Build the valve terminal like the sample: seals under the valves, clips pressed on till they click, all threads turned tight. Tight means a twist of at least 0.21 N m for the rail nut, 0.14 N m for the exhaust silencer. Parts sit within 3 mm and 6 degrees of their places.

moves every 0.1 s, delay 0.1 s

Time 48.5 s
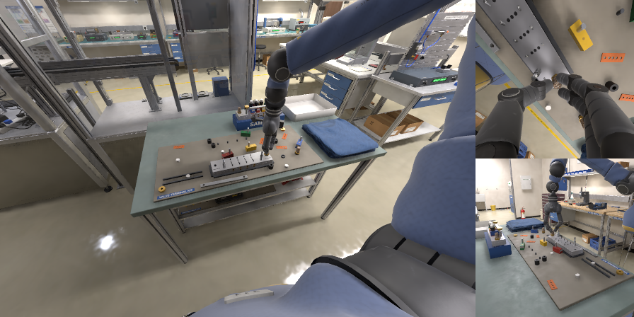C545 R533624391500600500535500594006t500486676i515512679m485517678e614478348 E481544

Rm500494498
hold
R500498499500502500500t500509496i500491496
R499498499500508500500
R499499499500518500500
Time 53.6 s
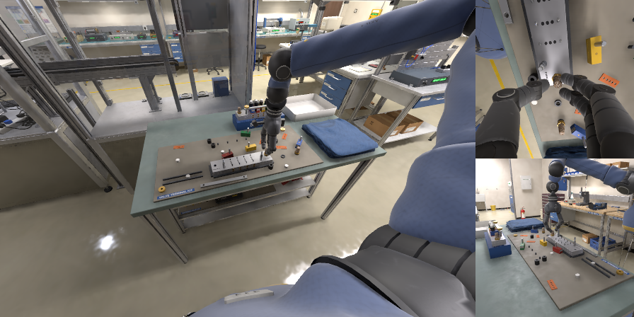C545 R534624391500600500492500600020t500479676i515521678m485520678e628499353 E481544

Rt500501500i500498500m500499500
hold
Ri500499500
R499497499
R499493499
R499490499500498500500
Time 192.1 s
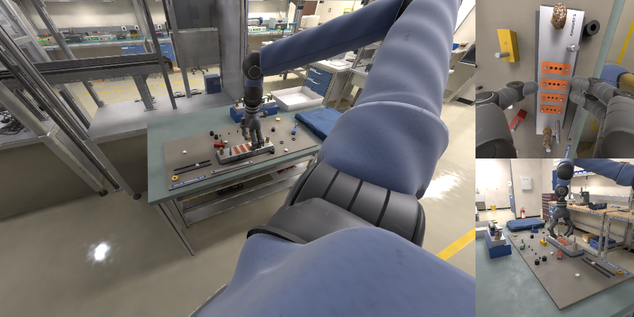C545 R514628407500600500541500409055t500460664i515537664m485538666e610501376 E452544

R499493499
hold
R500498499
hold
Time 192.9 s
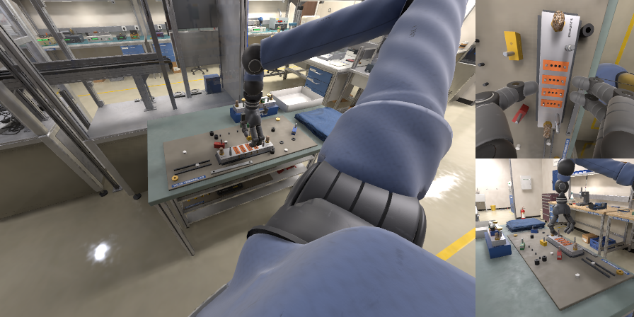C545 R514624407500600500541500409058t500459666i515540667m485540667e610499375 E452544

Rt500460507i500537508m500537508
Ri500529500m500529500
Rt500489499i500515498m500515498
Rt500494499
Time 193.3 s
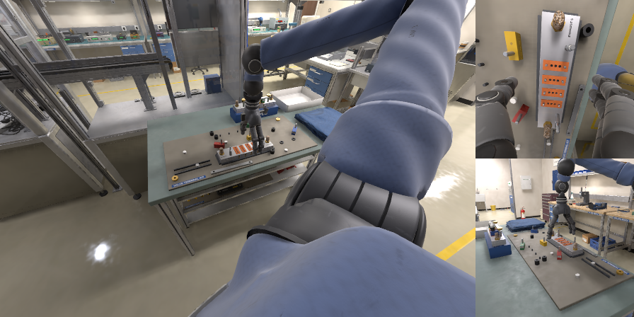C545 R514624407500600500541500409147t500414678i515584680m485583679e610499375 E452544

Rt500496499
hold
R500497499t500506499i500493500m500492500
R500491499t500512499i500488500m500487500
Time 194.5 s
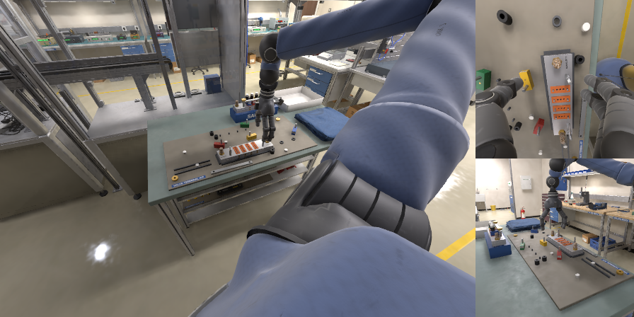C545 R532618418499600499521499402110t500430677i515563678m485561678e620497365 E452544

R543501524501514499500t500509500i500489500m500488500
R543501524501514499500t500509500i500488500m500489500
R542501524501515499500t500510500i500490500m500495500
R542501524501515499500t500509500i500495500m500496500
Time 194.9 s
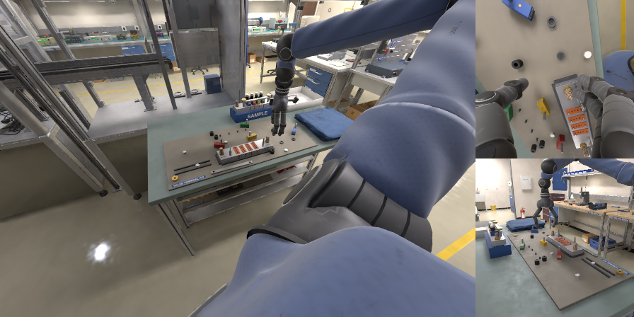C545 R550619430499600499499499400085t500440677i515549678m485547678e625495359 E452544

R542500525501514499500t500509500i500497500
R542500525501514499500t500501500m500499500
R541501524501514499500t500508499i500491499m500491499
R539501522501513499500t500505500i500499500m500499500
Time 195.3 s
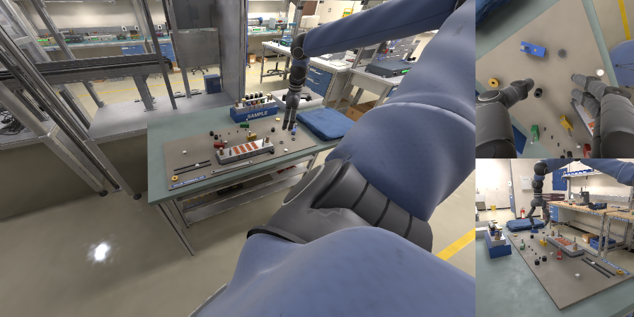C545 R567620441500600500478499402071t500450677i515544678m485543678e627495357 E452544

R533500518501511500500
R523499513501508500500t500502500
R514499507501505499500
hold
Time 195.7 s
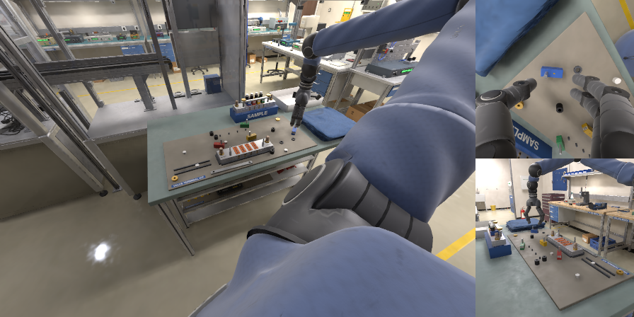C545 R581621449499600500462499407064t500455677i515542678m485542678e628496356 E452544

R501498499t500501500
hold
R500498499500500500500
hold
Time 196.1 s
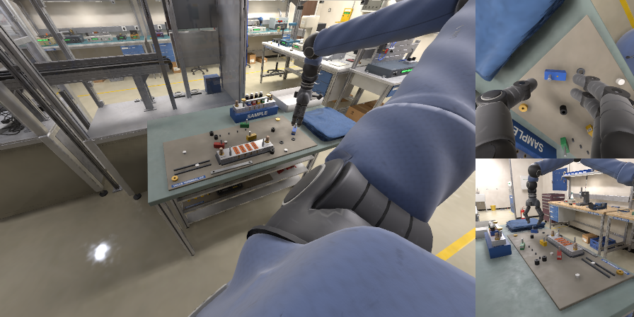C545 R583621450500600500461500408064t500456677i515542678m485542678e628496356 E452544

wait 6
R500498498
hold
hold
hold
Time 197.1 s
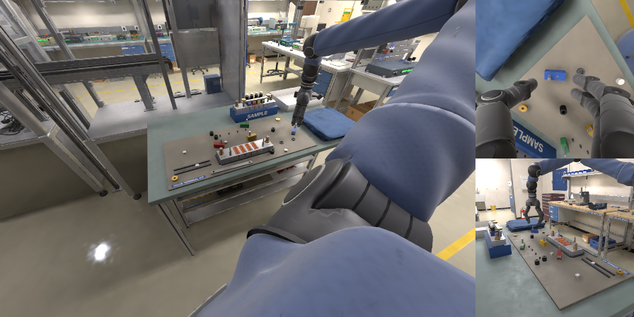C545 R583621450500600500461500408064t500456677i515542678m485542678e628496357 E452544

R499503498
R499510498
R500518498
R500523498
R500523498
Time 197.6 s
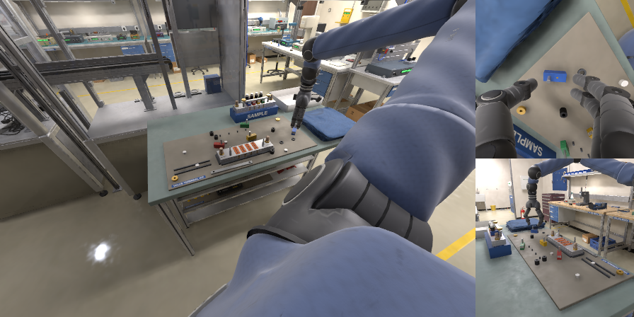C545 R583625450500600500461500408064t500456677i515542678m485542678e628498358 E452544

R500519499
R500513498
R500508498
hold
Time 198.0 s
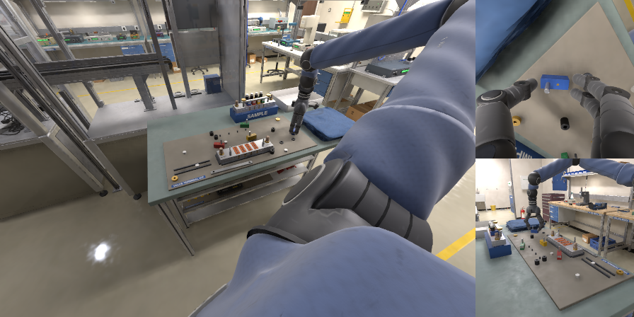C545 R582635450500600500461500408064t500456677i515542678m485542678e629503360 E452544

R500499499
hold
hold
Rt500508500i500495500m500495500
Rt500510500
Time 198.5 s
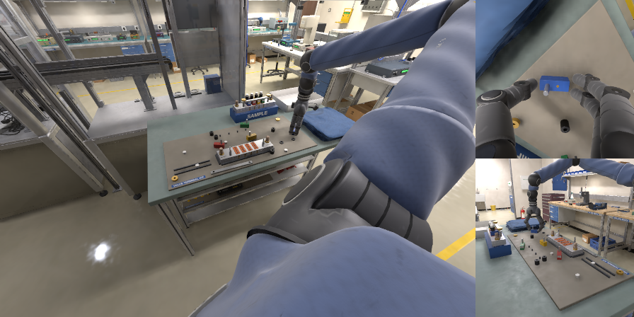C545 R582636450500600500461500408063t500456677i515542678m485542678e629503360 E452544

Rt500505500i500495500m500495500
Rt500499500i500494500m500495500
Rt500501500i500499500m500499500
Rt500509498i500495499m500495499
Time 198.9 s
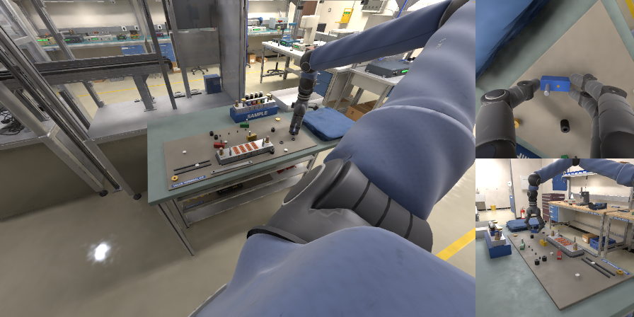C545 R582636450500600500461500408053t500461677i515537679m485537678e629503360 E452544

Rt500518496i500491498m500491498
Rt500522493i500486496m500485496
Rt500520494i500485496
Rt500520494i500484496m500484496
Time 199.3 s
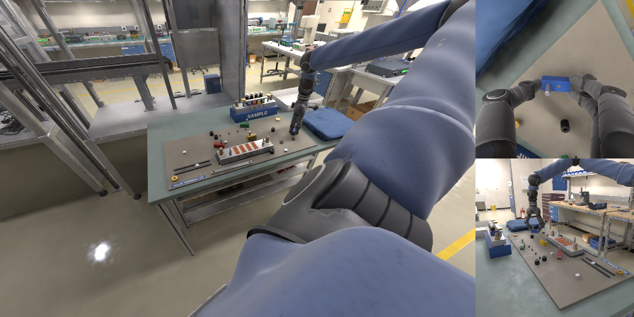C545 R582636450500600500461500408049t500465676i515536678m485537678e629503360 E452544

Rt500519495
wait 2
R500492499
R498484498
R492472494500498500500
R484465489500496500500
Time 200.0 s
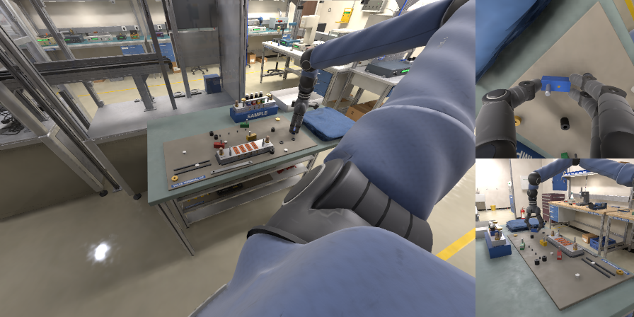C545 R582633450500600500461500408049t500465676i515536678m485537678e629502359 E452544

R470469482500493500500
R459479476500490500500
R454487473499488500500
R453488473499487500500
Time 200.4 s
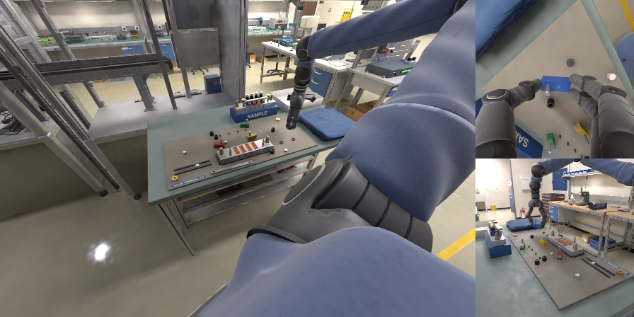C545 R571621443500600501470501405049t500465676i515536678m485537678e628496357 E452544

R453489472499487501500
R453489472499488501500
R452489472499488501500
R452489472499488500500
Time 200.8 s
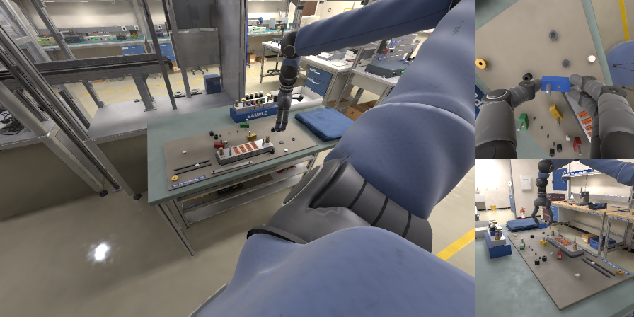C545 R551617432500600501488501401049t500465676i515536678m485537678e625495359 E452544

R452489472499488501500
R452489472499488501500
R452489472499487501500
R452489472499487501500
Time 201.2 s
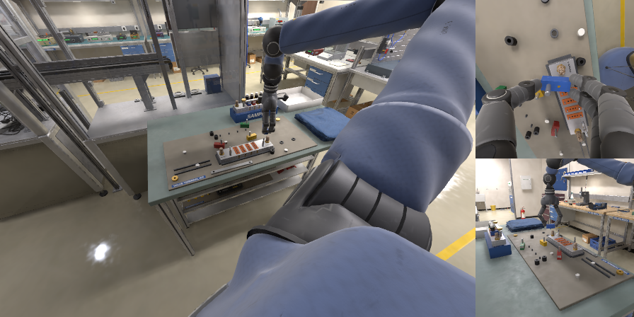C545 R531613421501600500506500400049t500465676i515536678m485537678e619496365 E452544

R452489472499488501500
R453491472500488501500
R454498472500488501500
R456508474499488501500
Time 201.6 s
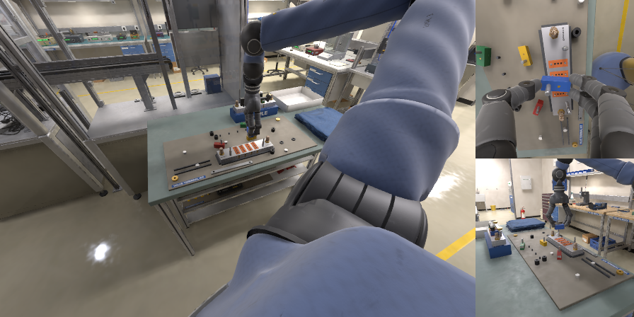C545 R511609409501600501524500403049t500465676i515536678m485537678e608492372 E452544

R467523481499491501500
R480532488499495501500
R492529494
R498518497
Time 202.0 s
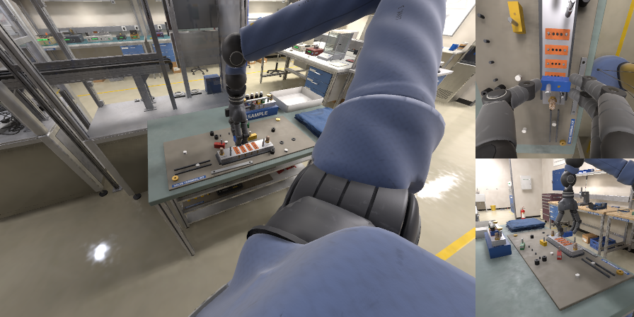C545 R498618401502600500537499407049t500465676i515536678m485537678e594489380 E452544

R500508498
hold
hold
hold
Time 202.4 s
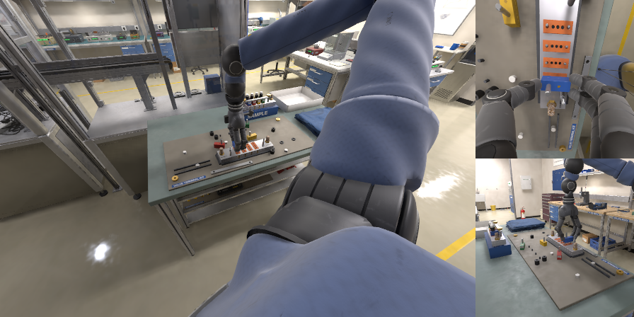C545 R497623400500600500537499407049t500465676i515536678m485537678e593491382 E452544

hold
hold
hold
R501502500501499500500
R502505501
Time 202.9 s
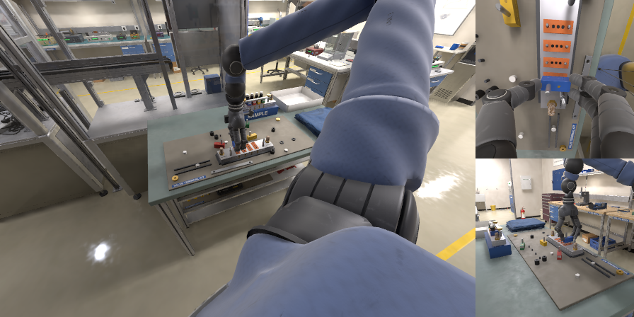C545 R497623401500600500537500407049t500465676i515536678m485537678e593492382 E452544

R502506500
R500504499
R500502499
hold
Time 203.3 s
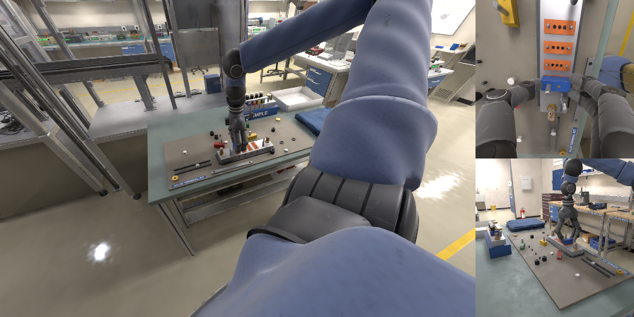C545 R497626401500600500538500407049t500465676i515536678m485537678e593493382 E452544

hold
hold
R500499499
R500501499
R500502499
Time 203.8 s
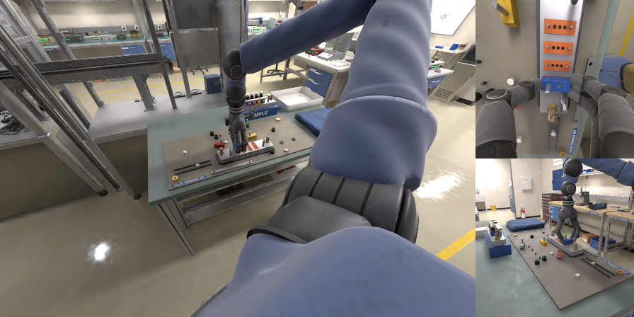C545 R497627401500600500538500407049t500465676i515536678m485537678e593493383 E452544

R500501499
R500501499
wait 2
Rt500509498i500493499m500492499
Rt500499500i500499500m500499500
Rt500498500i500501500m500501500
Rt500497500i500502500m500502500
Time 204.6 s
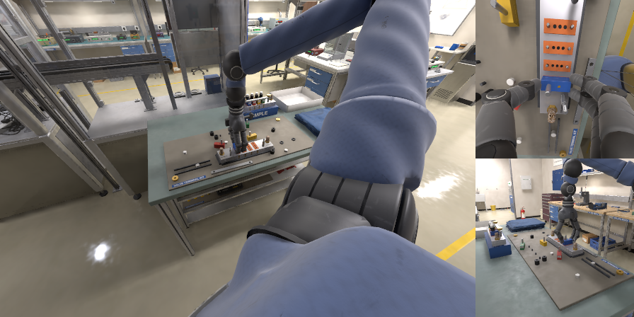C545 R497627401500600500538500407051t500464676i515537678m485538678e593494383 E452544

Rt500497500i500503500m500503500
Rt500495500i500504500m500504500
Ri500504500m500504500
Rt500497500i500502500m500501500
